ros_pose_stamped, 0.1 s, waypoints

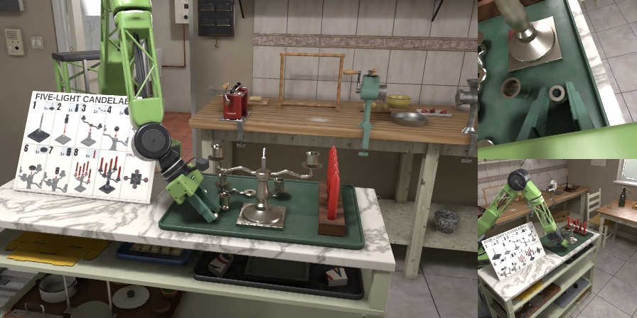R 836 -103 17, 49 41 -76, 65 -76 0, 31. Base. Camera 1585 -669 511, -71 61 -34, 65 76 1
pose: {position: {x: 0.8357, y: -0.1029, z: 0.0168}, orientation: {x: -0.882, y: -0.323, z: -0.323, w: 0.117}}
gripper: {position: 0.0310}
base: {forward: 0.0000, left: 0.0000, turn_left: 0.000}

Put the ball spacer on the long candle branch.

pose: {position: {x: 0.8369, y: -0.1170, z: 0.0468}, orientation: {x: -0.883, y: -0.322, z: -0.320, w: 0.119}}
gripper: {position: 0.0211}
base: {forward: 0.0002, left: 0.0001, turn_left: 0.000}
